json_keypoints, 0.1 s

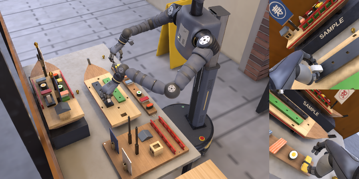R 514 -255 87, 1 0 -100, 97 23 1, 42, tips 15 19 124, 24 76 125, 7 75 126, -10 40 66, -21 39 60. L 663 145 101, 4 1 -100, -98 -20 -4, 17, tips 15 -31 124, 24 -63 125, 6 -63 125, -10 -43 56, -22 -42 51. Base. Camera 803 1298 1205, -20 -72 -67, -96 28 -1
{"right": {"points": [512.9, -254.5, 206.5, 483.5, -261.6, 86.4, 543.6, -247.7, 86.7], "thumb": [15.1, 18.8, 123.9], "index": [23.6, 75.6, 125.0], "middle": [6.6, 75.4, 125.5], "ring": [-9.8, 40.5, 66.3], "little": [-21.4, 39.2, 60.0]}, "left": {"points": [659.2, 143.7, 220.9, 645.4, 141.1, 100.3, 681.6, 148.4, 101.7], "thumb": [15.3, -30.9, 123.9], "index": [23.6, -63.2, 125.3], "middle": [6.1, -62.6, 125.4], "ring": [-10.3, -42.9, 55.7], "little": [-22.0, -42.1, 50.5]}, "base": [0.0, 0.0, 0.000]}

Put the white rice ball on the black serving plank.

{"right": {"points": [512.6, -254.3, 206.9, 483.0, -261.4, 86.7, 543.5, -247.3, 87.0], "thumb": [15.2, 18.7, 123.9], "index": [23.4, 76.0, 124.9], "middle": [6.6, 75.3, 125.6], "little": [-21.2, 39.3, 60.1]}, "left": {"points": [659.4, 143.6, 214.7, 652.6, 142.5, 94.4, 674.6, 147.0, 95.2], "thumb": [16.9, -46.0, 119.4], "index": [22.7, -55.9, 123.0], "middle": [6.0, -54.5, 122.1], "ring": [-10.0, -42.3, 55.9], "little": [-21.5, -41.7, 50.7]}}
